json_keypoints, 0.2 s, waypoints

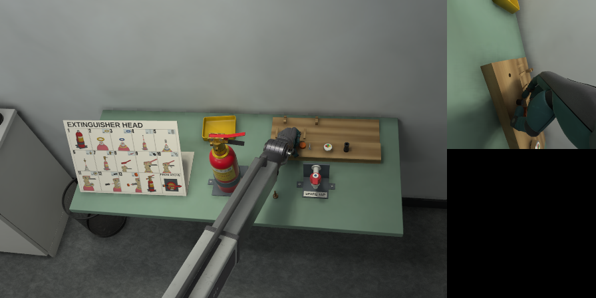R 918 -92 30, 23 -44 -87, 88 47 -1, 7, tips 18 30 104, 18 66 106, 6 36 86, -9 31 78, -19 32 70. Base. Camera -26 -353 1557, 48 28 -83, 29 -94 -15
{"arm": {"points": [890.5, -39.0, 134.5, 905.9, -98.6, 30.6, 929.3, -86.1, 30.3], "thumb": [17.6, 29.6, 104.0], "index": [17.6, 66.3, 105.5], "middle": [5.9, 36.1, 86.4], "ring": [-8.7, 31.3, 78.3], "little": [-18.6, 32.3, 70.2]}, "base": [0.0, 0.0, 0.000]}

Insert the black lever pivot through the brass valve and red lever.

{"arm": {"points": [890.2, -38.7, 133.8, 905.7, -98.2, 29.9, 929.1, -85.7, 29.6], "thumb": [17.3, 28.9, 104.0], "index": [17.6, 66.9, 104.9], "middle": [6.2, 36.1, 86.0], "ring": [-9.0, 30.4, 77.3], "little": [-18.3, 32.4, 70.5]}, "base": [0.1, 0.0, 0.000]}
